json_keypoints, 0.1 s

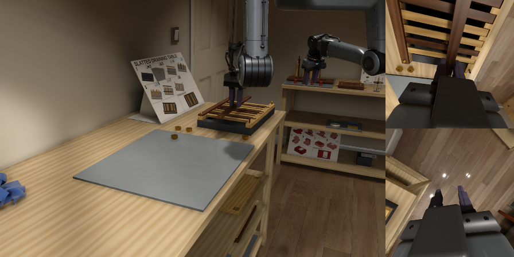R 408 -377 144, 29 -20 -94, -11 -98 18, 40. L 279 138 111, 1 -1 -100, -79 -61 0, 21. Base. Camera -882 873 469, 86 -40 -32, -42 -91 0
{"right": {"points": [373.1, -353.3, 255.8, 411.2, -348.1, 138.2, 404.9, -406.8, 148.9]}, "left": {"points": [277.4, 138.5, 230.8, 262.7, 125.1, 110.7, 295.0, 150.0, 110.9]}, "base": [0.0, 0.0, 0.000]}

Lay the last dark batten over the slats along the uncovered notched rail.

{"right": {"points": [372.9, -353.5, 255.8, 411.0, -348.2, 138.2, 404.7, -407.0, 148.9]}, "left": {"points": [281.8, 86.9, 230.0, 276.9, 78.7, 110.0, 292.7, 90.9, 110.2]}, "base": [-0.1, -0.1, 0.000]}
